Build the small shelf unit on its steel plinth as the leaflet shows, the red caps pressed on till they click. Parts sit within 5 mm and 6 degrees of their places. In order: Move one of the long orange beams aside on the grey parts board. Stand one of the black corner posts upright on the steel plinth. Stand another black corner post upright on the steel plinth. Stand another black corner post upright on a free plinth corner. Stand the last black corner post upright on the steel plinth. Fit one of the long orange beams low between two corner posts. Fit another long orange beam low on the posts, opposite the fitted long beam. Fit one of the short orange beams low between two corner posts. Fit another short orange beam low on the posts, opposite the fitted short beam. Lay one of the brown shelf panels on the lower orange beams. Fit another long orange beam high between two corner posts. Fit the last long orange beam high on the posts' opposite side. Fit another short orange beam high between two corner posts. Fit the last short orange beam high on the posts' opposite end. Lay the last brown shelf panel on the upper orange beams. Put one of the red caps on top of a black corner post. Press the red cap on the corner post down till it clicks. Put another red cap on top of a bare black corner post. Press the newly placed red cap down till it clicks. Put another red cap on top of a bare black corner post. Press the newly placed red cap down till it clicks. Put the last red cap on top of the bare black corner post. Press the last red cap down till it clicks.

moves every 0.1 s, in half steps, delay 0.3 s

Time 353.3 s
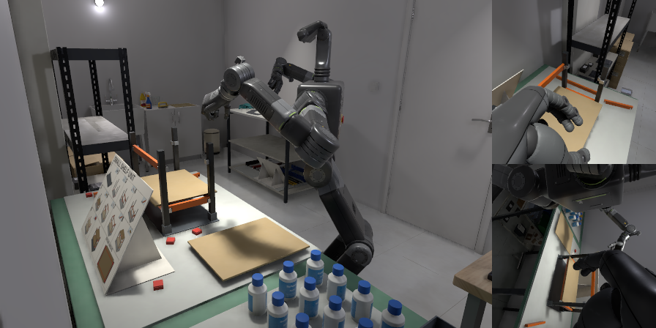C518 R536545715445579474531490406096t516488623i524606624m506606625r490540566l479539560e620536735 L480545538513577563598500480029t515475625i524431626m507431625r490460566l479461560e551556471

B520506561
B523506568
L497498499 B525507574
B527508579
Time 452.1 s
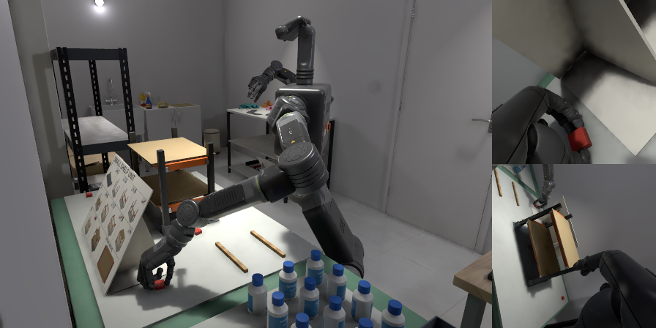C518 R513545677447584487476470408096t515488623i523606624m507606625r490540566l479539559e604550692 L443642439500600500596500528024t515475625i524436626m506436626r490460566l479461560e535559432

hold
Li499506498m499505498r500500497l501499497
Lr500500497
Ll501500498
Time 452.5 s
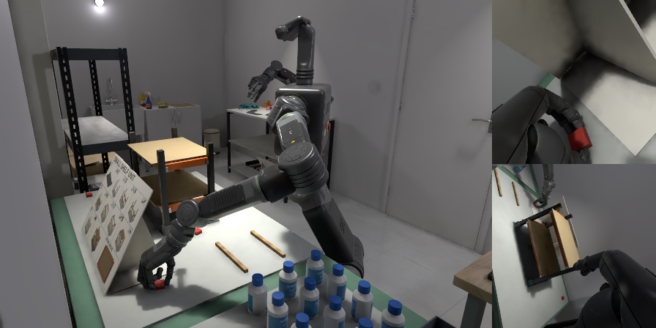C518 R513545677447584487476470408096t515488623i523606624m507606625r490540566l479539559e604550692 L443642439500600500596500528022t515474624i524437626m507437625r490460565l479461558e535559432

Lr500500497l500500498
L500500500
Lm500505498r500499497l500500498
hold
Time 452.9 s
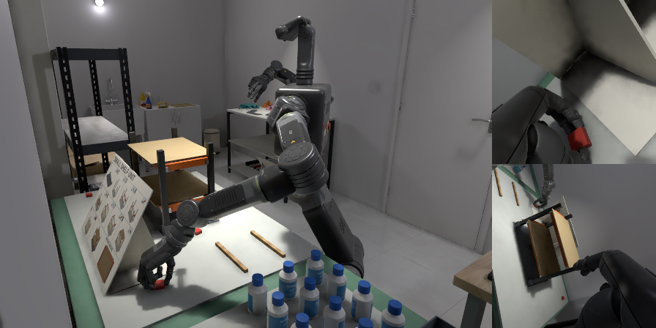C518 R513545677447584487476470408096t515488623i523606624m507606625r490540566l479539559e604550692 L443642439500600500596500528022t515474624i523437625m506437625r490460561l479460555e535559432

Lr500499498l500499498
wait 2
L498492501r499499499l500499499
L498482501
L498468501
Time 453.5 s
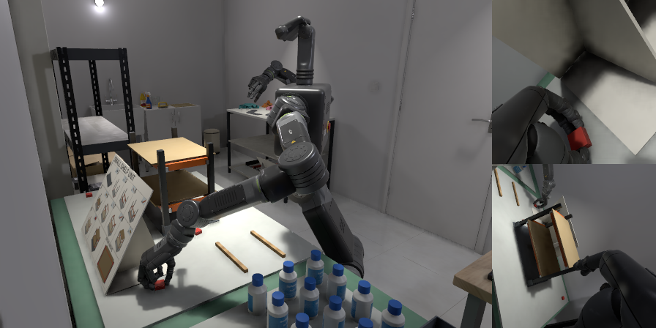C518 R513545677447584487476470408096t515488623i523606624m507606625r490540566l479539559e604550692 L443642439500600500596500528022t515474624i523437625m506437625r490459557l478459552e535559432

L501456506e516494500
L507446531500506496500e521492499
L517440560500510493500e521490499
L523438582502508492500e513486499
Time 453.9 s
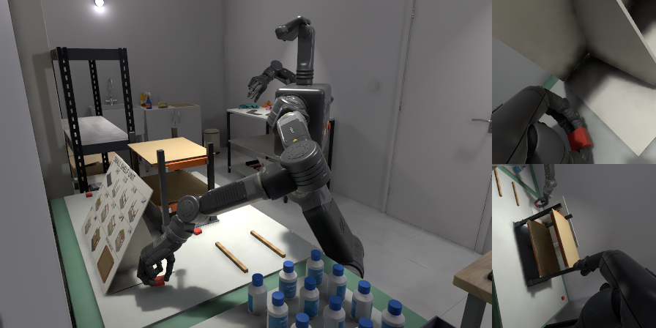C518 R513545677447584487476470408096t515488623i523606624m507606625r490540566l479539559e604550692 L443638439500600500596500528022t515474624i523437625m506437625r490458556l478458551e537557432

L524436591503506489500e506490499
L520434595503502489500e492492498
L517432595503500489500e477492497
L515430594503496489500e463492497
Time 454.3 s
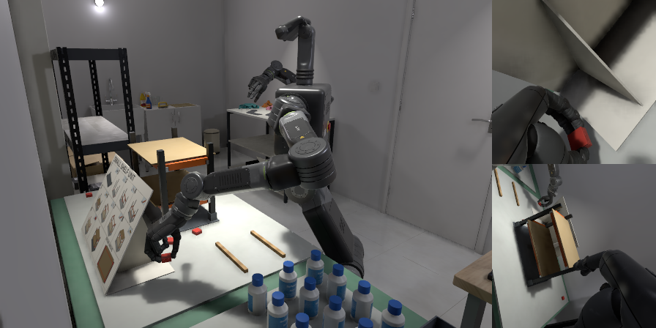C518 R513545677447584487476470408096t515488623i523606624m507606625r490540566l479539559e604550692 L447626451504600500597496523022t515474624i523437625m506437625r490458556l478458551e541555432

L512428593503494489500e449488496
L508428591501492490500e433484498
L506428592501492490500e417474501
L504426591502490492500e405468508
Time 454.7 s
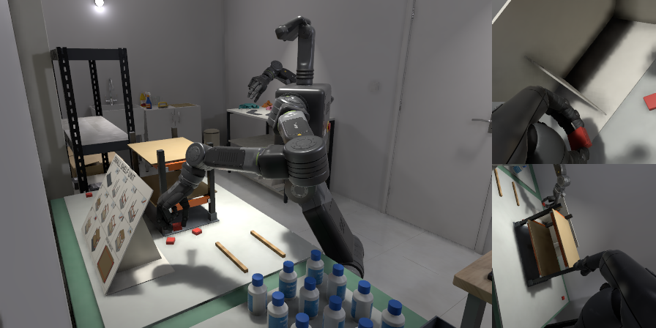C518 R513546677447584487476470408096t515488623i523606624m507606625r490540566l479539559e604550692 L451614468510599501597490523022t515474624i523437625m506437625r490458556l478458551e537554432

L502428592501490490500
L496424591502488492500
L495428592501488490500
L493428593500488493500
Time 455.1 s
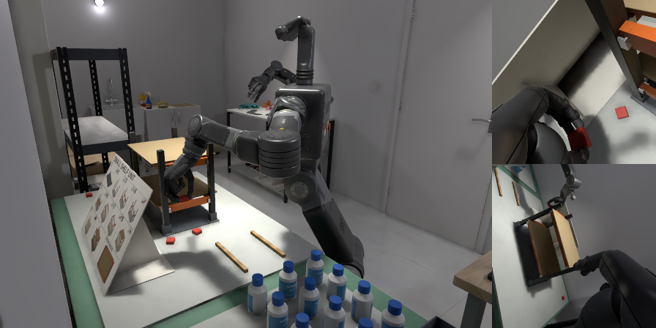C518 R513546677447584487476470408096t515488623i523606624m507606625r490540566l479539559e604551692 L454597488516599503594484530022t515474624i523437625m506437625r490458556l478458551e521549432

L490428592500488493500
L487430594500486493500
L484432594500486493500t500489498r500499499e410416582
L482434595500486493500
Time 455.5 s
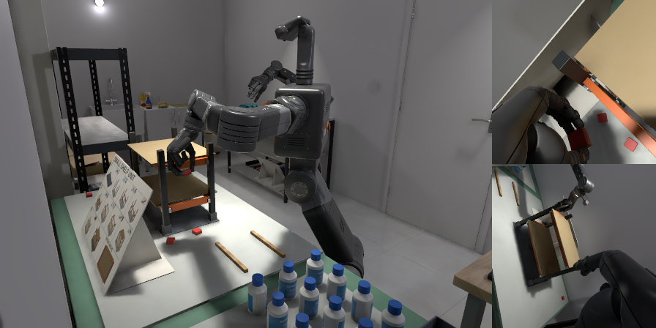C518 R513545677447584487476470408096t515488623i523606624m507606625r490540566l479539559e604550692 L453582507521598505590479537022t515474624i523437625m506437625r490458556l478458551e498537439

L480436594500486493500
L477442598500486493500
L475446599500486496500e450438603
L472450601499488498500e465428609
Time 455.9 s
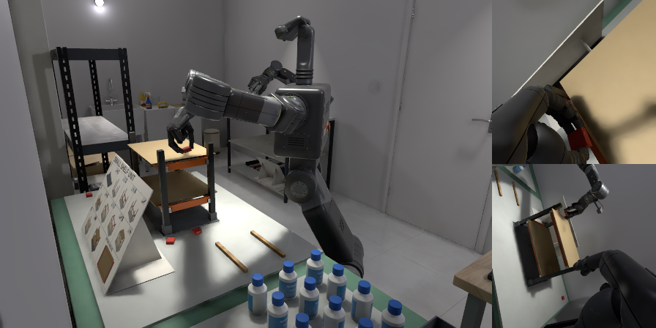C518 R513546677447584487476470408096t515488623i523606624m507606625r490540566l479539559e604550692 L450568526525597507585475546022t514474625i523437625m506437625r490457556l478458551e479521455

L469456600499488498500e475436610
L467462604499488498500e478450614
L467470604500488500500e487454618
L462478604499488503500e493460621
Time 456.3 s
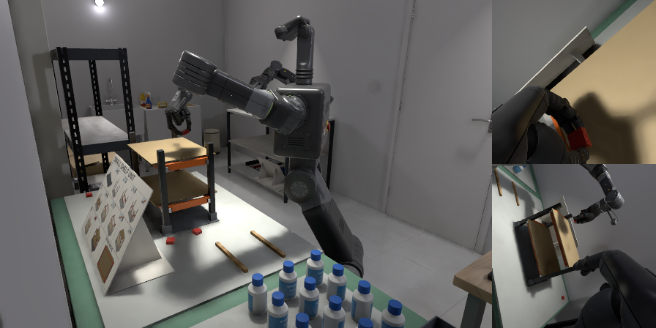C518 R513546677447584487476470408096t515488623i523606624m507606625r490540566l479539559e604550692 L445558547527596508579473554022t514474625i523437625m506437625r490457556l478458551e469507476

L461486605498490504500
L461496605499492505500
L462506604498496508500
L461516603497498511500
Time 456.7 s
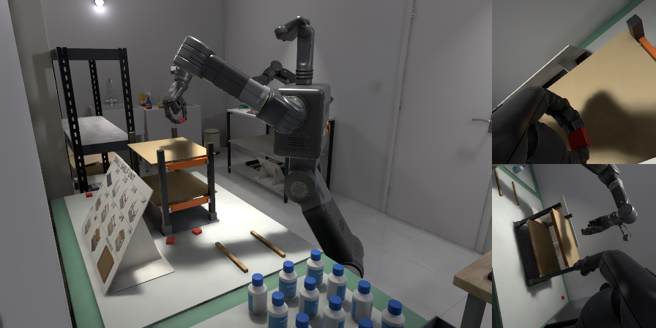C518 R513546677447584487476470408096t515488623i523606624m507606625r490540566l479539559e604550692 L438552569526596509574474561022t514474625i523437625m506437625r490457556l478458551e466497500

L462526600497502514500
L468536590495508519500
L474540577496512524500
L484534551496514524500
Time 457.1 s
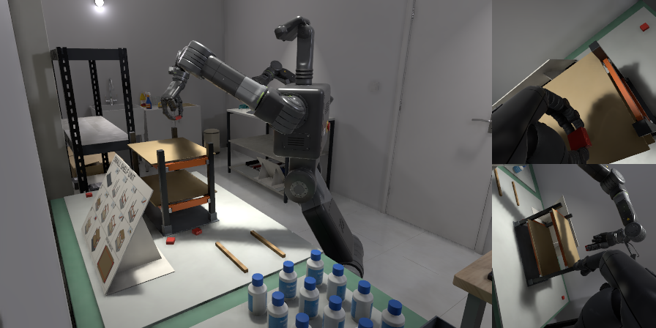C518 R513546677447584487476470408096t515488623i523606624m507606625r490540566l479539559e604550692 L430554591521597507574479564022t514474625i523437625m506437625r490457556l478458551e464499525

L490524527496514521500e498522524
L496516509498512515500e491520505
L498510501499510510500e492516498
L499504498500506507500e497506499
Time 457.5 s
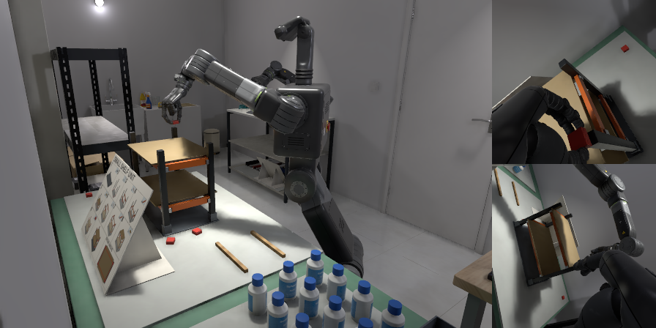C518 R512546678447584487476470408096t515488623i523606624m507606625r490540566l479539559e604550692 L425561605507600502581493559022t514474625i523437625m506437625r490457556l478458551e467505543

hold
hold
hold
hold
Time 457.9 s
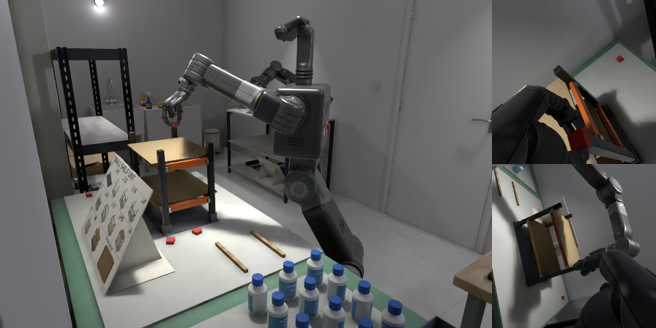C518 R512546677447584487476470408096t515488623i523606624m507606625r490540566l479539559e604550692 L424564606501600501584499554022t514474625i523437625m506437625r490457556l478458551e465508542

hold
hold
L503496493
L505496492
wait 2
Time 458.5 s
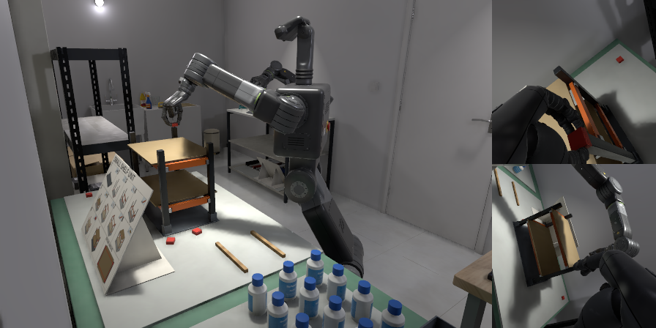C518 R512546677447584487476470408096t515488623i523606624m507606625r490540566l479539559e604550692 L424564606500600501584499554022t514474625i523437625m506437625r490457556l478458551e465508542

hold
L495498499497500488500
L490500499494500478500e498528524
L487502501493500474500e496540533
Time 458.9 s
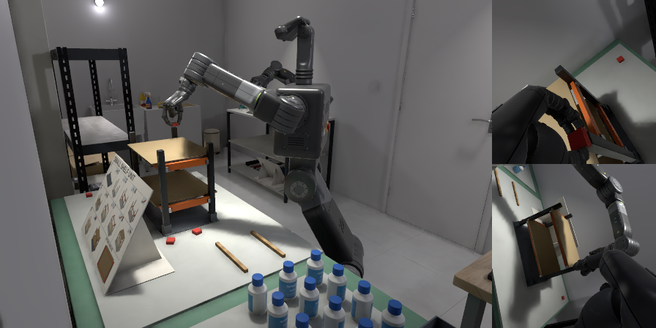C518 R513546677447584487476470408096t515488623i523606624m507606625r490540566l479539559e604550692 L425563606500600501584499554022t514474625i523437625m506437625r490457556l478458551e465507542

L488504503493500476500e501542537
L493506500e499532529
L501510497497500495500e499522510
L506506494e497510499
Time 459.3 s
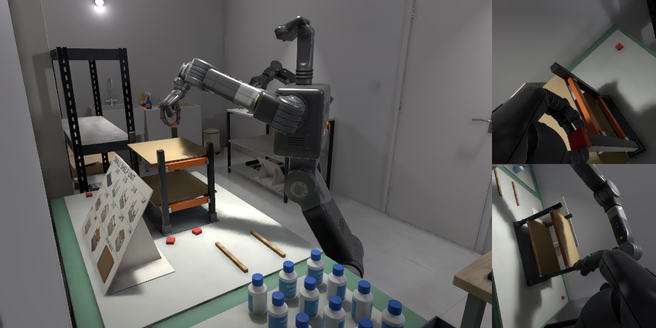C518 R513546677447584487476470408096t515488623i523606624m507606625r490540566l479539559e604550692 L423563606515599497583489554022t514474625i523437625m506437625r490457556l478458551e465512545

L509502495
L507498496
L505498497501500502500t502488497i500505499
L505498497503500510500
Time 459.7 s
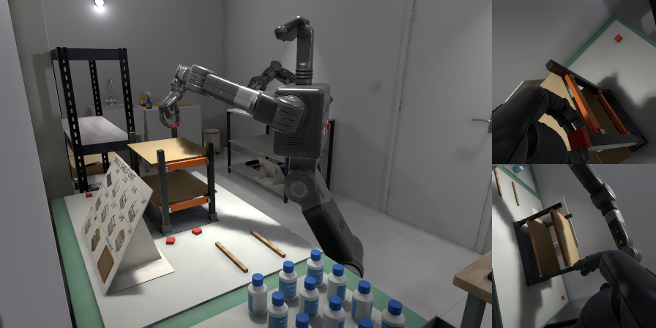C518 R512546677447584487476470408096t515488623i523606624m507606625r490540566l479539559e604550692 L423565606519598495583487554022t514474625i523437625m506437625r490457556l478458551e464517548

L507502496506500517500
L509504495506500525500e497482479
L506506494507500526500e499480482
L505502497504500519500
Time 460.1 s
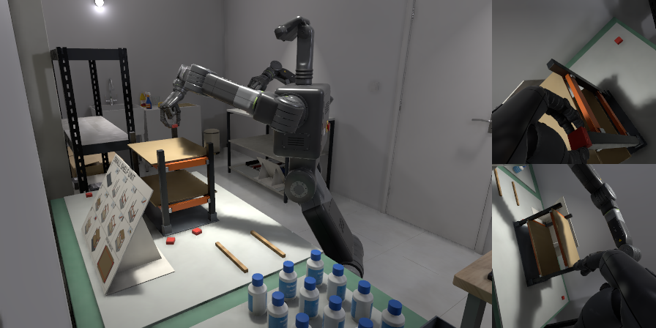C518 R512546677447584487476470408096t515488623i523606624m507606625r490540566l479539559e604550692 L424565606515599497583490554022t515473624i524437626m506437625r490457556l478458551e464516546

hold
hold
hold
hold
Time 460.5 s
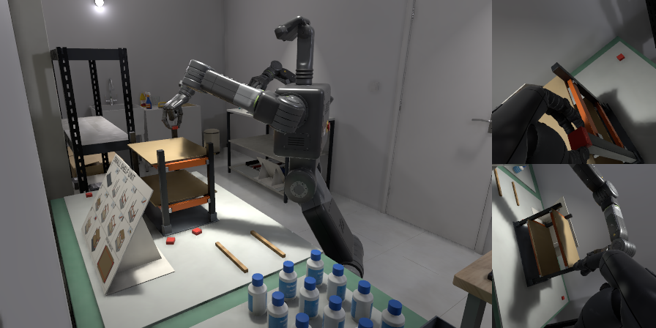C518 R513546677447584487476470408096t515488623i523606624m507606625r490540566l479539559e604550692 L424567606501600500584500554022t515473624i524437626m506437625r490457556l478458551e463513542

Lt500492498i499504499m500504499
Lt500497500i500501500m500501500
Lt500501500i500499500m500499500
L501500497t500501500i500499500
